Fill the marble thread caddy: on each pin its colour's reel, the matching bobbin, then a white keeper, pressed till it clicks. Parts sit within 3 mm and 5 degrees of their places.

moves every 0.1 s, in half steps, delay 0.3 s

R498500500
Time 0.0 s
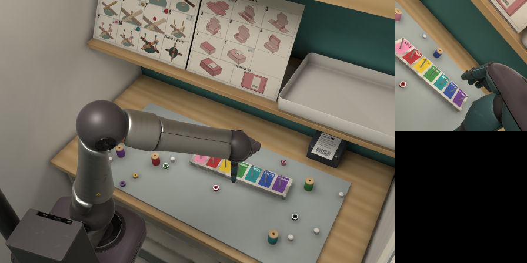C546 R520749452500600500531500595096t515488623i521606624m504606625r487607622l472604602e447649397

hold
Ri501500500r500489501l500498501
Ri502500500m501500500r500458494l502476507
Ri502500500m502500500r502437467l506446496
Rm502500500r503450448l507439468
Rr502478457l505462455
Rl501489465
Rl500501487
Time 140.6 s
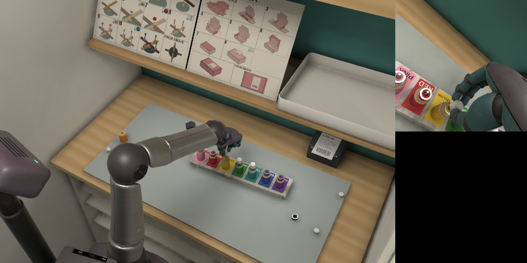C546 R513790500499600499545501589010t515534624i523559625m506559625r490543555l478541551e449701415

R500498498
R500498498500500498500
R500504500499500496500
R498512501496500493500
R498518501
R498520500
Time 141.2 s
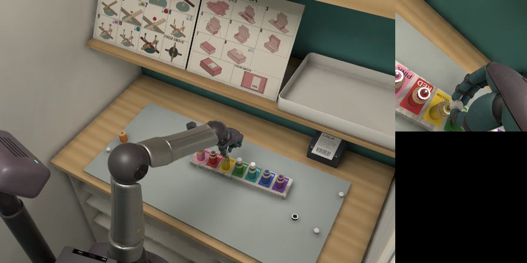C546 R513790500500600499545501589010t515534624i523559625m506559625r490543555l478541551e450701415

R500518500
R499514498
R500510498t500513496
hold
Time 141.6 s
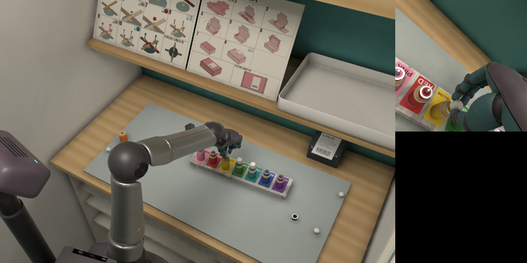C546 R513793500503600497545501589010t515534624i523558625m506559625r490543555l478541551e450701416

hold
hold
R500500498t500507498i500497499m500497498
R500496498t501500500i500500501m500499500
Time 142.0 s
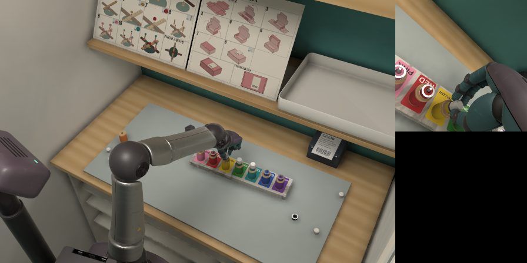C546 R513794500503600497545501589010t515534624i523558625m506559625r490543555l478541551e450701417

R500488498t500498500i500502500m500502500
R499478498502500500500t500496500i500504500m500504500
R500474494t500494500i500507500m500507500r500499502l500499502
R500474485503500503500i500506500r500496503l501497503
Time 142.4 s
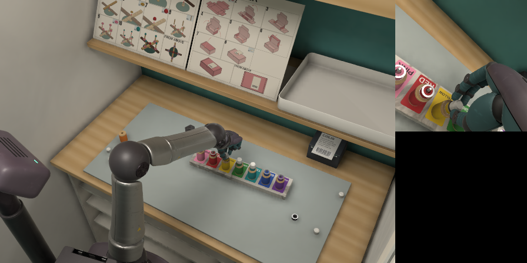C546 R513794500503600497545501589012t515532624i524559626m506560625r490543555l478541551e450701417

R499480473503500503500t500498500r500499505l500498505
R499488465503500503500r500499503
R498498468503500503500r500500506l500500502
R499506479l501500502
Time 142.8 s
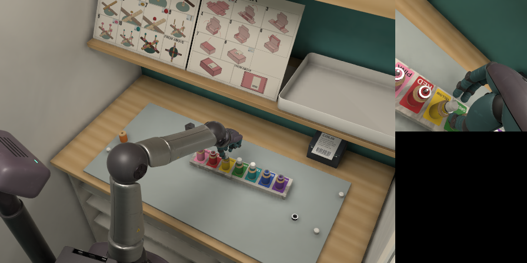C546 R513790499502600499545500589025t515527624i524566625m506566625r490541558l479539553e449701415

R500520492r500500504
R501530496r500500502l501500502
R500536498l500500502
R499542496i500502501
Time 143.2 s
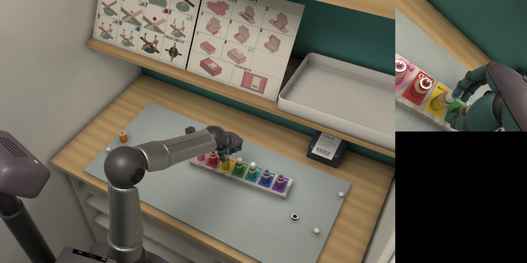C546 R513790495501600500545500589025t515527624i524566625m506567625r490540564l479539557e448700411

R500538494i500504502
R498530493i501506503
R498510491i501507503
R498492493i501508503
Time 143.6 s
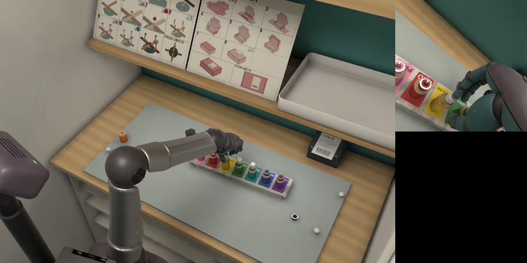C546 R513791496502600503545497589023t515527624i523562623m506567625r490540566l479539559e449700412

R497488495493500502500i501508503
R499490498i501507502
hold
Ri500498499
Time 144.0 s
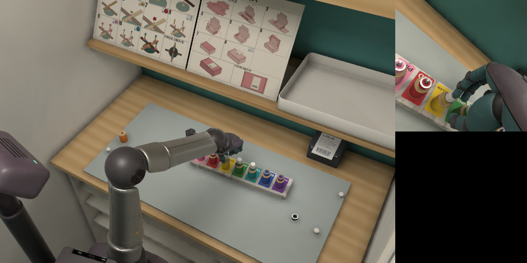C546 R513791495501600502545498589024t515527624i524566625m506567625r490540566l478539559e449700411

Ri499496499
hold
hold
hold
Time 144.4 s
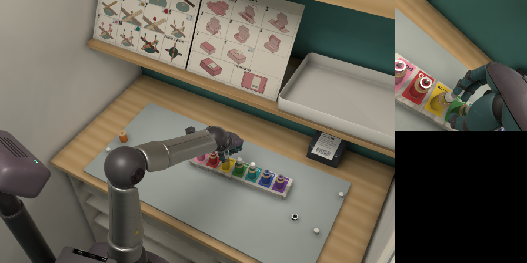C546 R513790495500600500545500589026t515527624i524570626m506567625r490540566l478539559e448700411

hold
R498500500
hold
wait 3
R512482486500502500500t500492500i500507500m500508500
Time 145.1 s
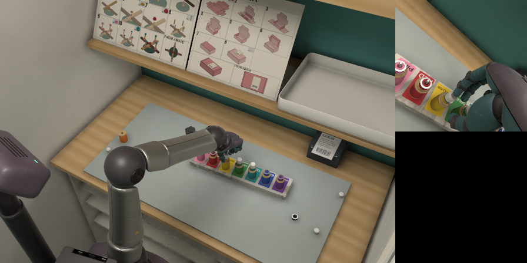C546 R512790495500600500545500589025t515527624i523567626m506567625r490540566l478539559e448700411

R527468474500504500500
R554464452500506500500
R575474433500508500500
R594490417500510500500
R602506406500510500500
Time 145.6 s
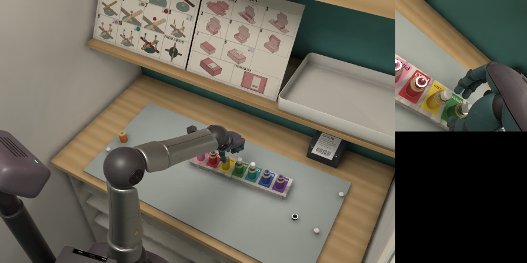C546 R515787493500600500546500589039t515520624i523573626m506574625r490540566l478539559e448700411

R605520403500510500500
R607526404500510500500
R607532404500512500500
R607536404500512500500e560518517
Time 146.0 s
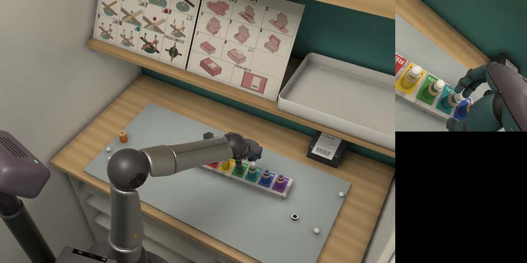C546 R530786480500600500551500586041t515519624i523574626m506575625r490540566l478539559e450700409

R605540405500512500500
R605542405500510500500
R604544407500510498500
R605546405500510498500
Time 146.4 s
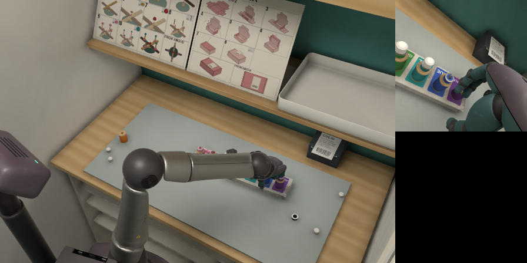C546 R547791465500600500556500583041t515519624i523574626m506575625r490540566l478539559e459702411

R602548406500512498500
R600548408500512500500
R592546416500510500500
R581542426500510500500
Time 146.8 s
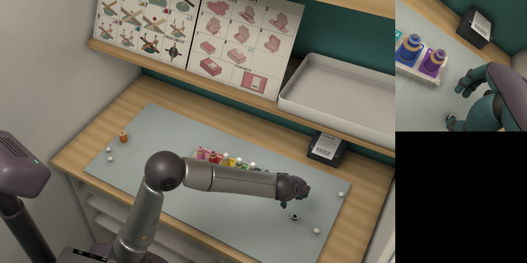C546 R564798450500600500561500579041t515519624i523574626m506575625r490540566l478539559e471706412

R563534440
R546524456500506498500
R527512474
hold
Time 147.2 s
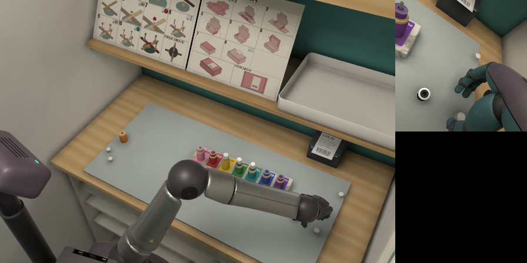C546 R579806437500600500565500576041t515519624i523574626m506575625r490540566l478539559e485713411

hold
R499500498
hold
hold
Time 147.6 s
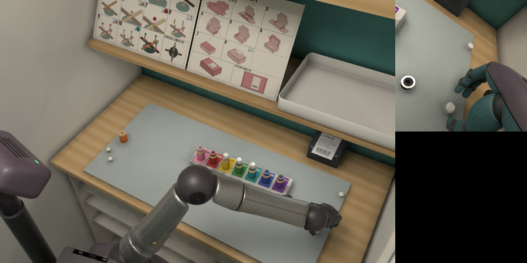C546 R584808433500600500567500574041t515519624i523574626m506575625r490540566l478539559e490717409

hold
R496498499
R496498501
hold
hold
R496498499
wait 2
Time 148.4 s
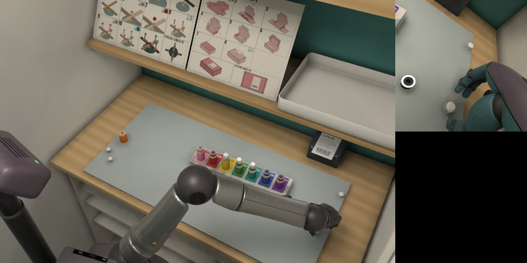C546 R584809433500600500567500574041t515519624i523574626m506575625r490540566l478539559e490717409

hold
R498514500t500512500i500487500m500488500
R498530500
R496536499t500512500i500486499m500487500
R498528500t500504500m500494499
R498516500t500503500m500495500
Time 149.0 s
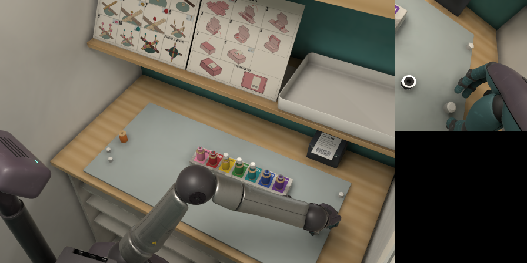C546 R584809433500600500567500574036t515521624i524572626m506572626r490540566l478539559e490717409

Rt500500499i500499500m500499500
Rt501506498i500498499m500497499r500500499
R496498501t501512496i499496498m500495497r500500497l501501498
R490488508500498500500t501514496i499494498m500494497
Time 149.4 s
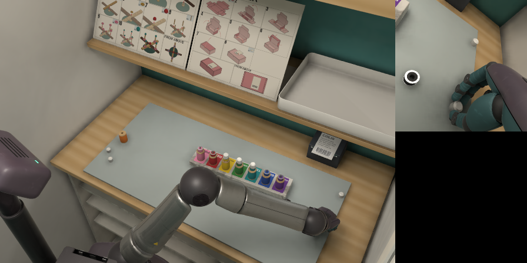C546 R584814433500600500567500574013t515531625i524558625m506560625r490540566l478539559e492718409

R480476520r500500497l501501497
R463462538500494500500r500500497
R447450555500492500500m499493497l500500498
R431440569500490500500r500500497l500500498
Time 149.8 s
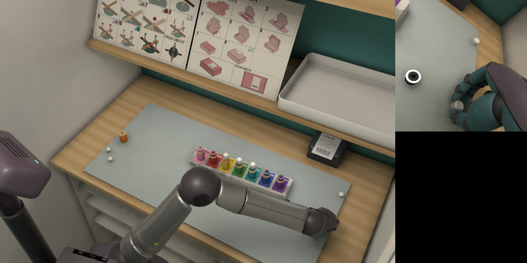C546 R584814433500600500567500574010t515533624i524558625m506560625r490540563l479540558e492718409

R422434579500490500500
R417432584500488500500r500501497l500501498
R416432586500488500500
R416436588500488502500r500501498l500501498
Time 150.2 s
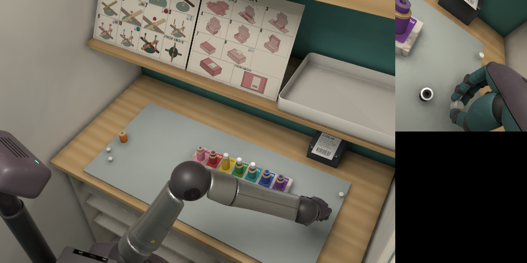C546 R577808441500600500564500577010t515534624i524557625m506559625r490540560l479540555e485713411

R417438590500488502500
R420444595500488500500r499501498l500501498
R423450600500488500500
R433466599500488500500
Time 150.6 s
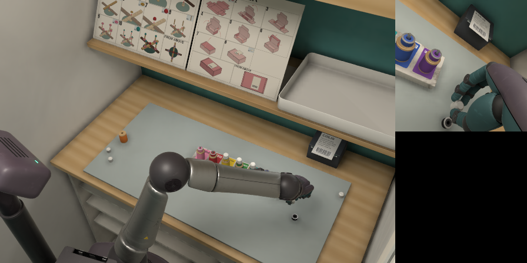C546 R564797455500600500559500581010t515534624i524557625m506559625r490541558l479541553e472707413

R448480592502490500500
R469496575502492500500
R484508556502494500500e503508528
R494510531
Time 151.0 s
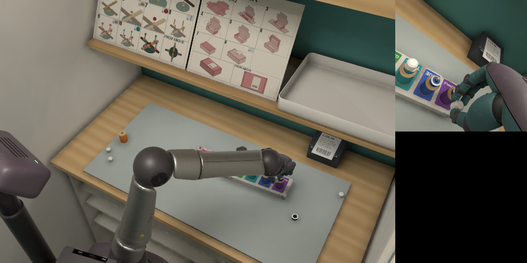C546 R551789471500600500553500585010t515534624i524557625m506559625r490542556l478542551e464704415

R498506516500498500500
hold
hold
hold
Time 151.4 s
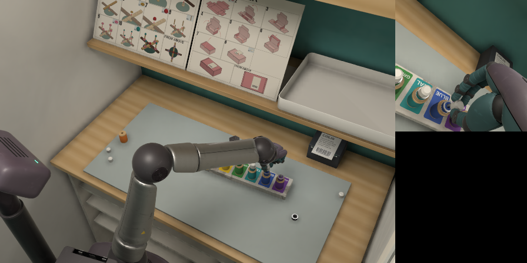C546 R547789481500600500550500587010t515534624i524557625m506559625r490542556l478542551e463705418

hold
hold
hold
R501498496
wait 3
Rt500511496r500501500
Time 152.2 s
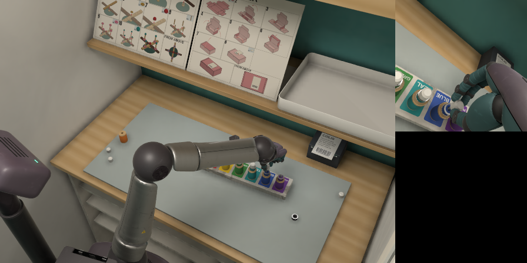C546 R547789482500600500550500587010t515534624i524557625m506559625r490542556l478542551e464705419

hold
R499500498
R498508500504500501500
R498516500506500501500
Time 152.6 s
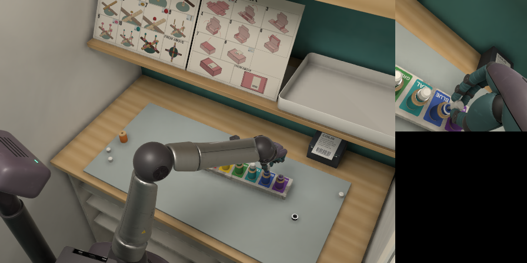C546 R548789482500600500550500587010t515534624i524557625m506559625r490542556l478542551e464705419

R498520500
R498520500
R498518500
R499516498
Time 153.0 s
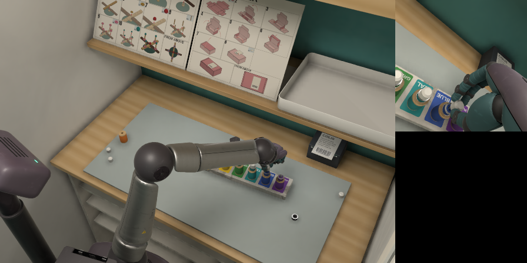C546 R547791482499600502550499587010t515534623i524557625m506559625r490543556l478542551e464705419

hold
R499504498
hold
hold
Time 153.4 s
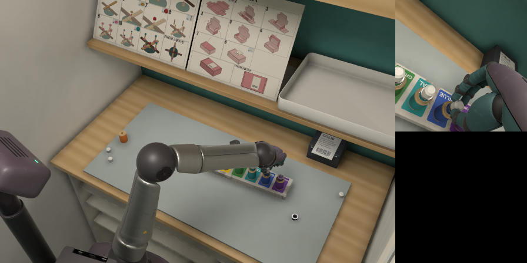C546 R547794482499600502550498587010t515534623i524557625m506559625r490543556l478542551e466706419

Rt500506499i499497499m500497499
R499498498t500501500i500500501m500500501
R499488498t500498500i500502500m500502500
R499480498t500496500i500504500m500504500
R500472494498500500500t500496499i500505499m500504499
R499472487t500497500i500505500m500504500
R498478475496500499500i500505500m500503500r500497503l500499501
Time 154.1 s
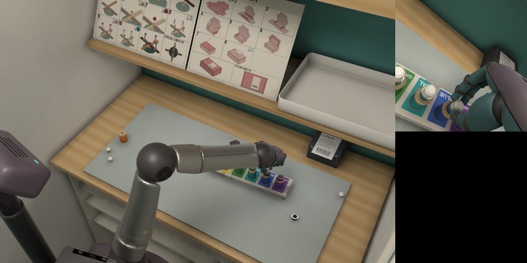C546 R547794482499600502550498587012t515532624i524558626m506561626r490543556l478542551e466706419

R496488466t500499501r500498506l501498505
R497498470t500499501i500502500r500499505l500498504
R499508481r500500503l501499506
R498520493r500500502l500499504
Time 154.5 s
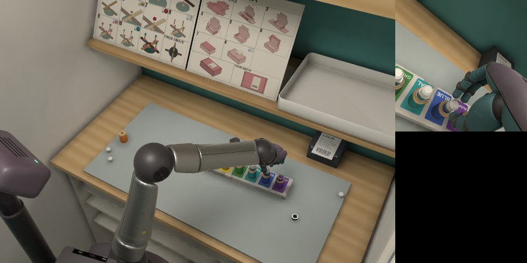C546 R547790481499600501550499587022t515528623i524564625m506566625r490542556l478542551e464705418

R499530498r500500502l501499504
R499536498r500500502l500500502
R497542495i500502501r500500502
R497538495i500504502r500500502
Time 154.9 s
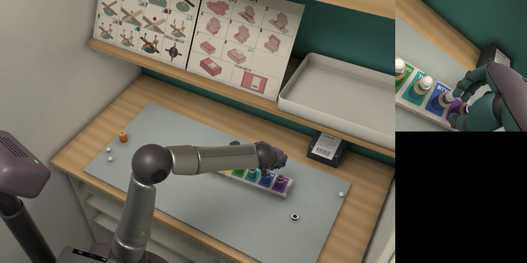C546 R547791477500600501550500587024t514527624i524566625m506566625r490540562l479539558e463704417

R498530493i500506503r500500502
R498510493i501507503
R498492493i501508504
R499488496i501508503
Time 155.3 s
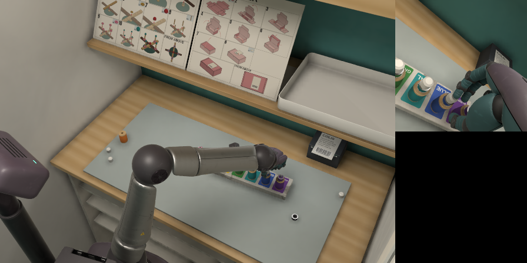C546 R547791478501600503550497587022t514527624i523563623m506566625r490540565l478539560e464704416

hold
hold
Ri500499500
Ri500496499
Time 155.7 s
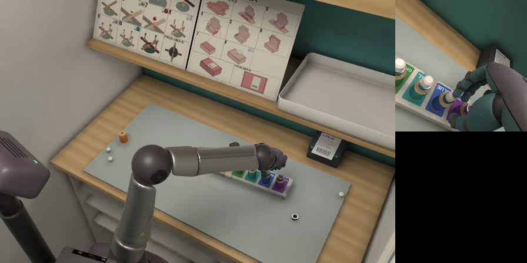C546 R547791477500600501550499587025t514527624i524567626m506566625r490540566l478539560e463704416

hold
R509496496500502500500t501492500i500506499m501509500
R528492495500504500500
R556494490500510500500
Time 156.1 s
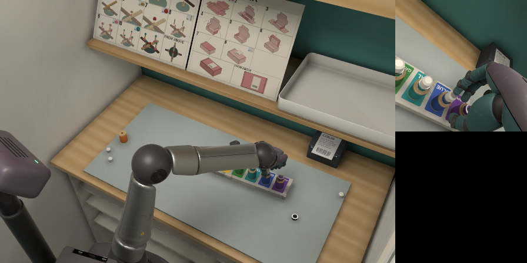C546 R547790477500600500550500587026t514527624i524569626m506566625r490540566l478539560e463704416

R584500486500514500500t500497500m500502500
R606508482500516500500
R620516481500518498500
R625522480500520498500
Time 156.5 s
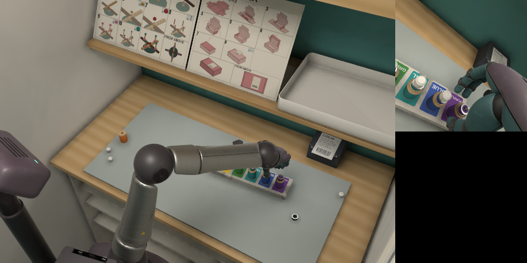C546 R551789477500600500552500586040t515520624i524575625m507575625r490540566l478539560e465705418

R627526479500520498500
R627530479500520498500
R625534480500520500500
R625538480500520500500
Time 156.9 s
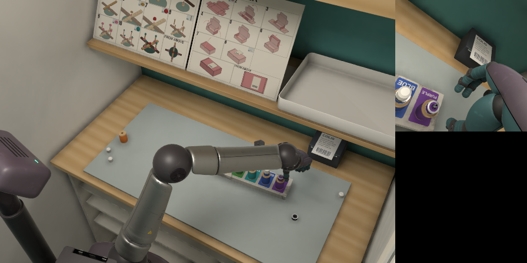C546 R569791474500600500560500580041t515519625i524575625m506575625r490540566l478539560e477712422

R623542480499520498500
R614546482499520498500
R601548483500518498500
R580546487500516498500
